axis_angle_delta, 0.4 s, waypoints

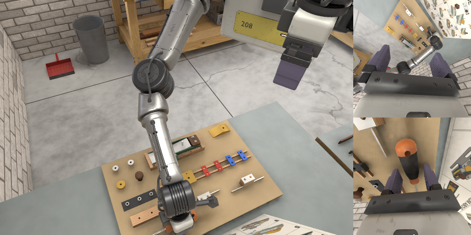R 599 -6 50, 0 0 -100, 57 82 0, 52. L 390 110 533, 0 0 -100, 100 -2 0, 94. Base. Camera 807 115 808, -56 -33 -76, -52 86 0

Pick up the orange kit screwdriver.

right position: 0.0 0.0 -1.3; rotation: -0.18 -0.93 -0.33 0.1
left position: 0.0 0.0 0.0
base: 0.0 0.0 0.0
